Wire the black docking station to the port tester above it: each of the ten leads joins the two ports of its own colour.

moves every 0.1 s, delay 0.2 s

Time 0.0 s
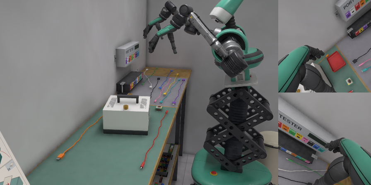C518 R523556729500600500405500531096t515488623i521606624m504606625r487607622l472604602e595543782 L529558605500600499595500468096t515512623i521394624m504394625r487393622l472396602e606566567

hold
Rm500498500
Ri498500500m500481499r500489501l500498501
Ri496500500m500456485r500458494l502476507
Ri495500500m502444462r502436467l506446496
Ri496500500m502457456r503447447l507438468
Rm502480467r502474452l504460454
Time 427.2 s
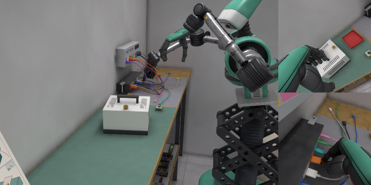C518 R508626716461592509532504595000t513544623i516555626m507545563r490543556l478542551e592554717 L537558554500600500596500474061t515491625i521415626m504415625r488414622l473413610e598559490

R493499499
hold
hold
hold
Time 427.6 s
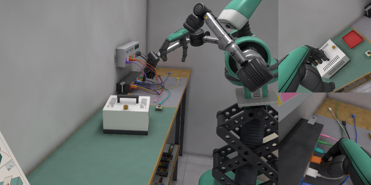C518 R508626715461592509532504595000t513545623i516555626m507545563r490543556l478542551e592554717 L537558554500600500596500474061t515491625i521415626m504415625r488414622l473413610e598559490

R494498501t507535479i509458474m500500501r500500501l500500501
R495498502t505520490i505473487m500498503r500500503l501499503
Rt503501499i501493497m500500506r500498507l501498507
Rt502494501i500501499m500499506r500497508l500498505
Rt503494501m500500505l500499503
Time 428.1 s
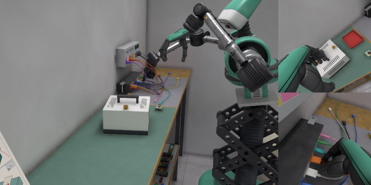C518 R508626715461592509532504595000t512543623i516555626m507543566r490543559l479541554e592554717 L537558554500600500596500474061t515491625i521415626m504415625r488414622l473413610e598559490

Rt504494501m500500502r500498503l500500502
Rt504494501m500500502r500500502
Rm500500502
Rl500500501
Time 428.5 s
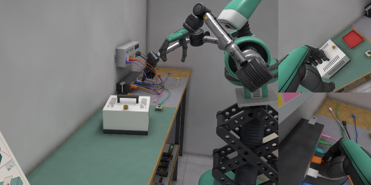C518 R507626715461592509532504595000t514537624i516557625m507544571r490540565l478540558e592554717 L536558554500600500596500474061t515491625i521415626m504415625r488414622l473413610e598559490

Rt501500500m500500502
R501499501501498501500t500501500m500500502
R506498501501496501500t499500500i500501500l501499501
R506495501500496500500t499499500i500503500
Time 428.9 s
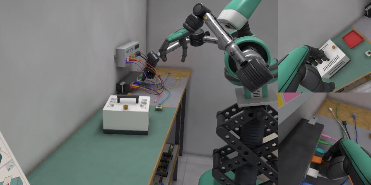C518 R508626715460591509531504595000t517535624i516557626m507543573r490540566l478540559e592553717 L536558554500600500596500474061t515491625i521415626m504415625r488414622l473413610e598559490

R504492501500497500500
R503489501500497500500t499499500
R504488503
R505491510501499499500e506493505
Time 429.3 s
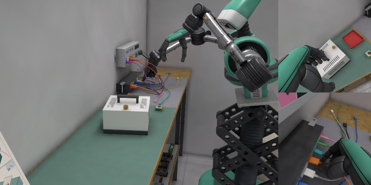C518 R509623716460591507526504597002t516534625i516560625m507544574r490540566l479539560e595552720 L536558554500600500596500474061t515491625i521415626m504415625r488414622l473413610e598559490

R506497516502499499500e506494505
R505500516502499499500e506497505
R504500512502500500500
R502500507
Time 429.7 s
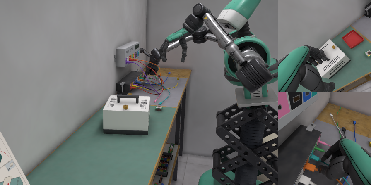C518 R511621721461592509524501597002t515534624i516560625m507544574r490540566l479539560e598549722 L536558554500600500596500474061t515491625i521415626m504415625r488414622l473413610e598559490

hold
hold
hold
hold
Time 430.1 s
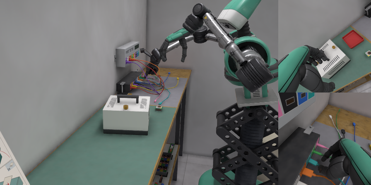C518 R512621723460591510525500597002t515534624i516560625m507544574r490540566l479539560e599549723 L536558554500600500596500474061t515491625i521415626m504415625r488414622l473413610e598559490

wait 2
R499502500
R498505500
R498508500
R498509500
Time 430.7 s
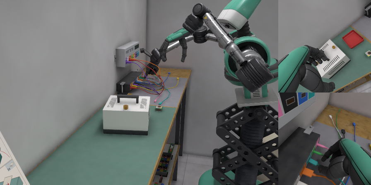C518 R512622723460591510525500597002t515534624i516560625m507544574r490540566l479539560e598550722 L536558554500600500596500474061t515491625i521415626m504415625r488414622l473413610e598559490

R499508500
R499506500
hold
hold
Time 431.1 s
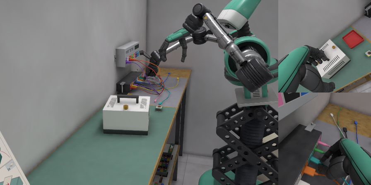C518 R511625723460591510525500597002t515534624i516560625m507544574r490540566l479539560e597551722 L536558554500600500596500474061t515491625i521415626m504415625r488414622l473413610e598559490

hold
Rt500506500i500495500
hold
Ri500495500
Rt500504500i501494500
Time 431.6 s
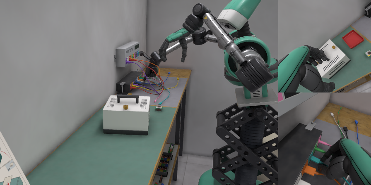C518 R511626723460591510525500597000t515536625i516558626m507544574r490540566l479539560e597552722 L536558554500600500596500474061t515491625i521415626m504415625r488414622l473413610e598559490

Rt501510497i502489497m500500499r500500499l500501499
Rt502520492i504480492m500500497r500500497l500500498
Rt503526489i505474488l501500497
Rt502526489m500500497r500500497l501500497
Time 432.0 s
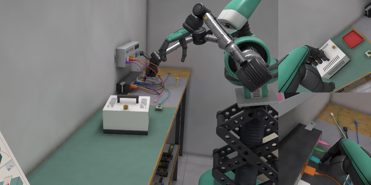C518 R511626723460591510525500597000t515539625i516555626m507544574r490540565l479539559e597552722 L536558554500600500596500474061t515491625i521415626m504415625r488414622l473413610e598559490

R498499500500500500500t502528488i502472486m500500497r500500497
R497500501m500500497l500500497
R497500501500501500500m500500497r500500497
R496499501500502500500m500500497r500500497l500500498
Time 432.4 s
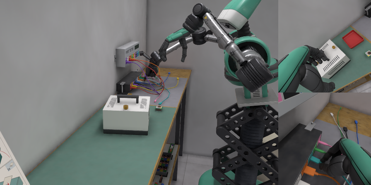C518 R511626723461591510525500597000t514540625i516555626m507544569r491540562l479539556e597552721 L536558554500600500596500474061t515491625i521415626m504415625r488414622l473413610e598559490

R494499502500502500500m500500497l500501498
R493498502m500500497r499501498l500501498
R493498502500501501500
Rm500501498r500501498l500501499
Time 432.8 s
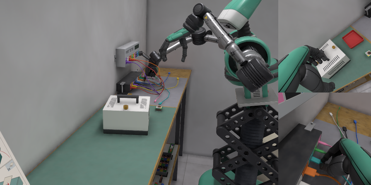C518 R510626723462592511528500596000t513540625i516555626m507544566r491540559l479540553e596552720 L537558554500600500596500474061t515491625i521415626m504415625r488414622l473413610e598559490

hold
hold
R495498499500500501500t507532484i507467482m500501499r499501499l500501499
R496497498500501501500t507534483i507465481
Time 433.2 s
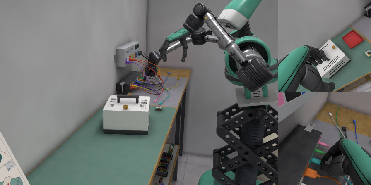C518 R510626724462592511529500596000t511541624i516555626m507545564r490541557l479541552e595552720 L537558554500600500596500474061t515491625i521415626m504415625r488414622l473413610e598559490

R495497498500502501500t508534482r499502499
R493498498500502501500
hold
R494498499
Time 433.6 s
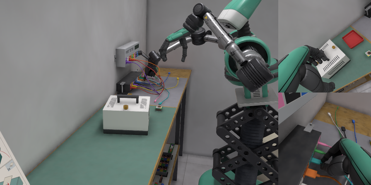C518 R510625724462592512531500595000t511542624i516555626m507546563r490542556l478542551e594552719 L536558554500600500596500474061t515491625i521415626m504415625r488414622l473413610e598559490

hold
hold
R495499498500500501500t508532484
R495499497500501501500t508531484i507465481
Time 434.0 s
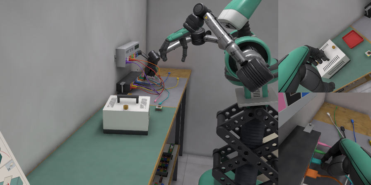C518 R510625723462592513532500595000t511543624i516556627m507546563r490543556l478542551e594552719 L537558554500600500596500474061t515491625i521415626m504415625r488414622l473413610e598559490

R494499497500502501500t508530485i507466482
hold
R494499499t508529486i507467483
hold
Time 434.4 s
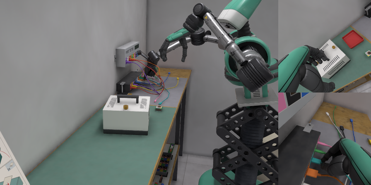C518 R509625723462592514535500594000t511543624i516556627m507546563r490543556l478542551e593552718 L537558554500600500596500474061t515491625i521415626m504415625r488414622l473413610e598559490

hold
R498501500t507525488i506470485m500499501r500500501l500500501
R502501500t505512495i503483493m500498503r501498503
R502501500t504496500i500499498m500498508r501497506l501498505
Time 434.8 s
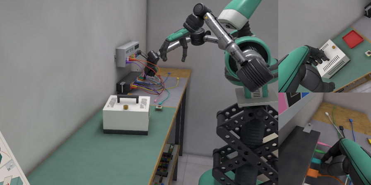C518 R510625723462592514535500594000t511542624i516556627m507545563r490543556l478542551e594552718 L537558554500600500596500474061t515491625i521415626m504415625r488414622l473413610e598559490

R502500500t503491500i499505499m499499509r500498509l501497507
R502496500500498500500t503491500i499506499l501498506
R503492501500497500500t502492500m500500504l500499504
R506487501501495501500t501497500m500500502
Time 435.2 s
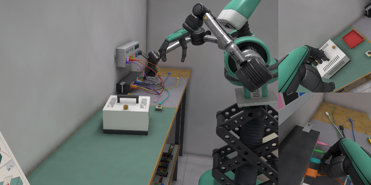C518 R510624723462591513534500594001t515535624i516559625m506543572r490540564l479539558e595552720 L536558554500600500596500474061t515491625i521415626m504415625r488414622l473413610e598559490

R508485501501494503500i500501500l500500501
R508486502501495503500t500501500
R507490501500496503500i500499500
hold
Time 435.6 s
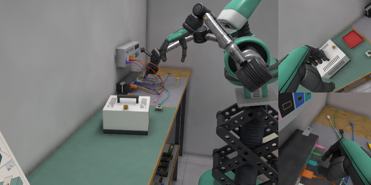C518 R513619723458590512527500596005t516532624i516562625m506544574r490540566l478539559e600549724 L536558554500600500596500474061t515491625i521415626m504415625r488414622l473413610e598559490

R501498500500499501500
hold
hold
hold
Rt499495502i499507502
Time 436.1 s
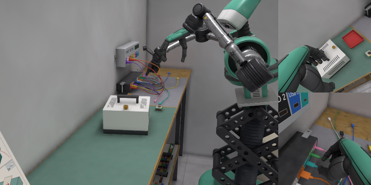C518 R514617723456589511525501597004t516533624i516561625m506544574r490540566l478539559e602548725 L536558554500600500596500474061t515491625i521415626m504415625r488414622l473413610e598559490

Rt499482503i499521503
Rt499467501i498535500
Rt500462498i500537497
Rt501471496i501526495
hold
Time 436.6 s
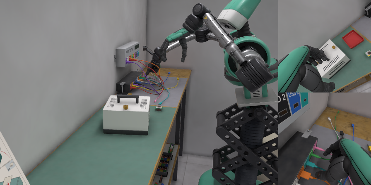C518 R514617723456589511525501597050t514504626i514593627m506544574r490540566l478539559e602548725 L536558554500600500596500474061t515491625i521415626m504415625r488414622l473413610e598559490

Ri501503499
hold
hold
hold
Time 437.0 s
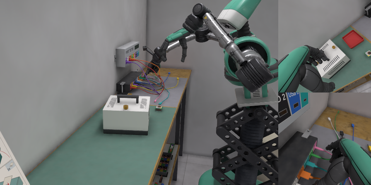C518 R514617723456589511525501597070t515488623i515603625m506544574r490540566l478539559e602548725 L536558554500600500596500474061t515491625i521415626m504415625r488414622l473413610e598559490

hold
R505496498t500506501i500498500
R511490495t500513502i500493501
R521480491t500515500i500488500
R529472487t499514494
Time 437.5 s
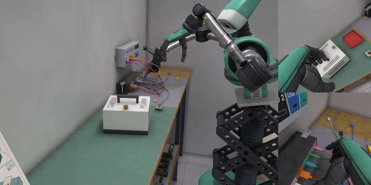C518 R516616722456589511525501597062t516493624i515598626m506544574r490540566l478539559e604547726 L536558554500600500596500474061t515491625i521415626m504415625r488414622l473413610e598559490

R534468482500497500500t500512488
R534467476500495499500t500512484i499495491
R532468469500491499500t501510487i500489483
R528471464500487499500t501512493i501489484e517487504
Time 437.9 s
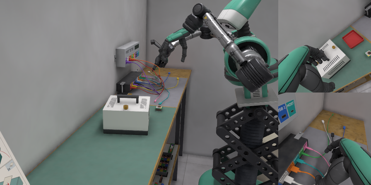C518 R529603715455589509521501598039t516511614i515588624m506544574r490540566l478539559e613543731 L536558554500600500596500474061t515491625i521415626m504415625r488414622l473413610e598559490

R521478464500486499500t501510497i501490489
R515483466500486500500t501511499i501490497
R510487468500486500500t501508499i501490499
R508490469500485499500i502489500
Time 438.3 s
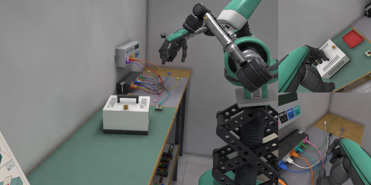C518 R538593700454589501503500600019t517524607i516574608m506544574r490540566l478539559e619539732 L536558554500600500596500474061t515491625i521415626m504415625r488414622l473413610e598559490

R506493465500484498500i501495500
R505494459500482498500t500503500i500495500
R503497455500480498500t499496500i500498499e489490491
R502500454500480498500t500503498i501491497m500500498r500500498l501500498
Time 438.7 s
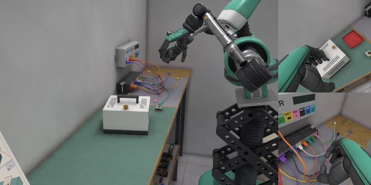C518 R540590685457590491479500598009t518530606i518565608m506544574r490540566l478539559e617536731 L536558554500600499596500474061t515491625i521415626m504415625r488414622l473413610e598559490

R500503454500481498500t500501500i500499500m500500501r500500501l501500500
R498506454501481497500t501503499i501497499m500500499r501500500
R496507454501481497500t501509497i501493497m500500498r500500498l500501499
R495509453502480497500t500500501i500502501m500500501r500500501l500500501e476494480
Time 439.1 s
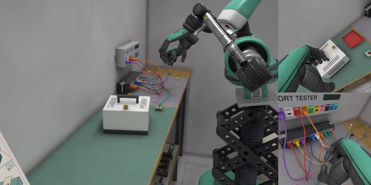C518 R541591665464591481453500588005t517531605i518561607m506543574r490540566l479539559e609533725 L536558554500600499596500474061t515491625i521415626m504415625r488414622l473413610e598559490

R495513453502480497500r500500501
R495516454502481497500i499506503m500500502
R495522457502482497500
R494527461503483498500
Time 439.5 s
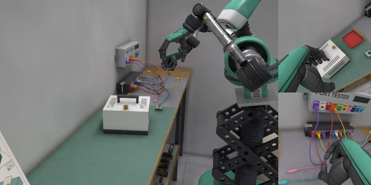C518 R539596645475594475430500572005t517532606i518562608m506543574r490540566l479539560e598532716 L536558554500600499596500474061t515491625i521415626m504415625r488414622l473413610e598559490

R494531467503485498500
R495534472502488498500
R496536478502490499500e482513480
R497537483502491499500
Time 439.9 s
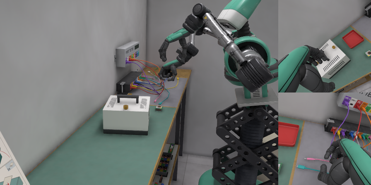C518 R537609630484595475416501555006t517532606i518562608m506543574r490540566l479539560e588537707 L536558554500600499596500474061t515491625i521415626m504415625r488414622l473413610e598559490

R497537486502492499500
R497535488502494499500
R498528491501495500500
R499518494501497500500
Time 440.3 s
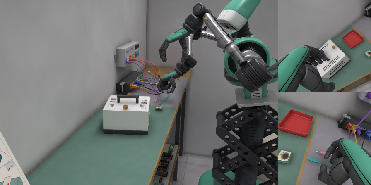C518 R536624624489596476411501545006t517532606i518562608m506543574r490540566l479539560e582543700 L536558554500600500596500474061t515491625i521415626m504415625r488414622l473413610e598559490

R500509497
hold
hold
hold
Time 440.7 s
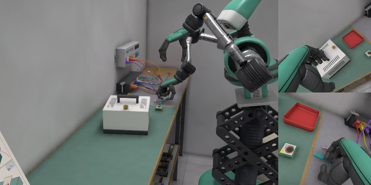C518 R535630622489597477409500542006t517532606i518562608m506543574r490540566l479539560e580546698 L536558554500600500596500474061t515491625i521415626m504415625r488414622l473413610e598559490

R498501502501499499500t500501500i500499500
R495503505503499499500
R491506508505500498500
R489509509506500497500
R492511507505500498500
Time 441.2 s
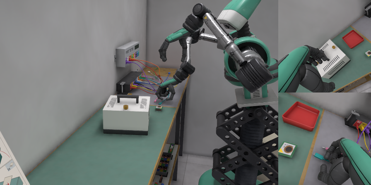C518 R534631624491597480409500542005t517532606i518562608m506543574r490540566l479539560e580546697 L536558554500600500596500474061t515491625i521415626m504415625r488414622l473413610e598559490

R496511504503500499500
R499509502
R500507500
hold
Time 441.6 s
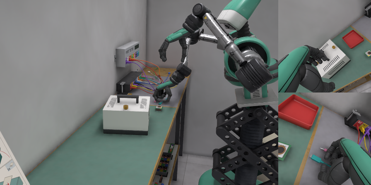C518 R531635626494599485409500542004t517533606i518561608m506543574r490540566l479539560e579548695 L536558554500600500596500474061t515491625i521415626m504415625r488414622l473413610e598559490

R501504500
hold
Rt500500501
Rt500501501i500498501
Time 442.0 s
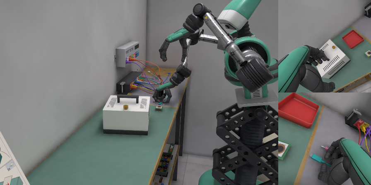C518 R531636626493599485409500542004t517533606i518561607m506543574r490540566l479539560e579548695 L536558554500600500596500474061t515491625i521415626m504415625r488414622l473413610e598559490

R501502499t500504501i500496501
R501501499
Ri500495500
Rt500502500i501495500
Ri501495500
Rt500496500i501495500
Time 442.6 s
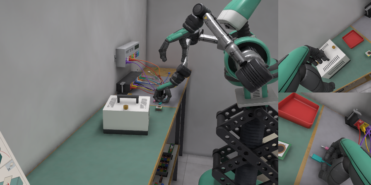C518 R531636626493599486409500542000t517537606i519557608m506543574r490540566l479539560e579548695 L536558554500600500596500474061t515491625i521415626m504415625r488414622l473413610e598559490

Rt500499499i500499499r500500499
Rt500503498i500497498m500500498r500500497l500500498
Rm500500497
Rm500500497r500500497l501500497
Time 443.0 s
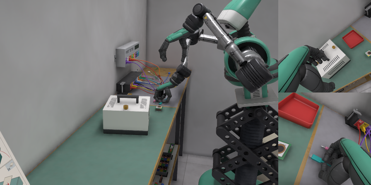C518 R531636626493599486409500542000t518535605i519553607m506543574r490540566l479539560e579548695 L536558554500600500596500474061t515491625i521415626m504415625r488414622l473413610e598559490

R501498500m500500497r500500497l501500497
R500494500m500500497
R500490500m500500497r500500497l500501498
R500489499t500502499m500500497r499501498l500501498
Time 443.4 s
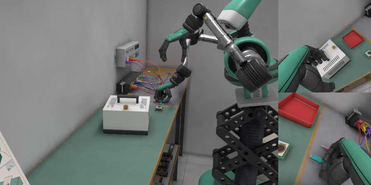C518 R532635626494599485409500542000t517537605i519553607m506543570r491540562l479539556e579548695 L536558554500600500596500474061t515491625i521415626m504415625r488414622l473413610e598559490

R500490500t500502500i500498500m500501498
R500492500
R500495500
Rm500500501
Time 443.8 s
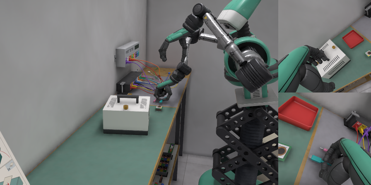C518 R531631626494599485409500542000t517537606i519553608m506544567r490541560l479540554e580546696 L536558554500600500596500474061t515491625i521415626m504415625r488414622l473413610e598559490

hold
hold
R503499503498503501500t501504498i501496498
R507498506497507503500m500500499r500501499
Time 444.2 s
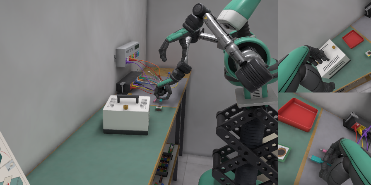C518 R531631626494599485409500542000t517537606i519553608m507544568r490541560l479540554e580545696 L536558554500600500596500474061t515491625i521415626m504415625r488414622l473413610e598559490

R511497509495512504500l500501499
R515497511495515505500
R516496514495517506500m500500499
R516497515496518505500
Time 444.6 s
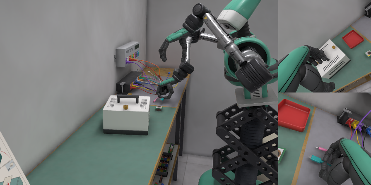C518 R535629629486597481417498555000t518537606i519552608m507544567r490542559l478541553e581546699 L536558554500600500596500474061t515491625i521415626m504415625r488414622l473413610e598559490

R515497516496518504500
R515497517497519504500m500500501r500500501l500499501
R515497517499519503500
R514498517500519502500m500500502
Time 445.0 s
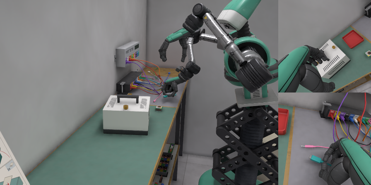C518 R541628636473594481434497575000t518537606i519552608m507544566r490542559l478541553e582548702 L536558554500600500596500474061t515491625i521415626m504415625r488414622l473413610e598559490

R513498518500519502500r500500501l501500501
R513498519500519502500
R512498518500518501500m500500501r500499501
R510498517500517500500e501500502
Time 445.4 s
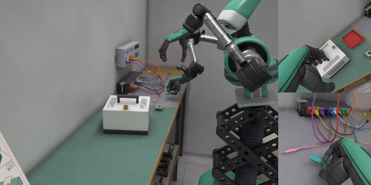C518 R547627644466593488457496590000t518537606i519552608m507544568r490542560l479540555e582550702 L536558554500600500596500474061t515491625i521415626m504415625r488414622l473413610e598559490

R509498519500517499500l500500501e501490498
R509497520500518499500e501482495
R509497521500519499500m500500499r500501499l500500499e502483497
R508496522500520499500e504490503
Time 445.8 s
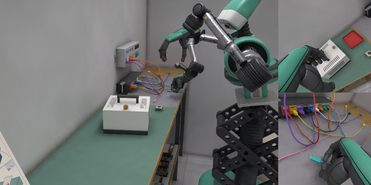C518 R551626652464593497481496598000t518537606i519552608m507544569r490541561l478540555e582547702 L536558554500600500596500474061t515491625i521415626m504415625r488414622l473413610e598559490

R507497523500520499500e504489502
R506497524501519499500m500500499r500500499e505489505
R504497525501519498500m500500499e506495509
R502496525500519498500
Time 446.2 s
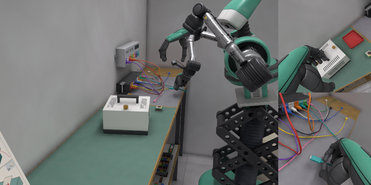C518 R554625662466594507509496599000t518537606i519552608m507544568r490542560l478540554e584542703 L536558554500600500596500474061t515491625i521415626m504415625r488414622l473413610e598559490

R501497525500519498500
R500496524499517498500
R499496525499517498500
R498494528500516498500
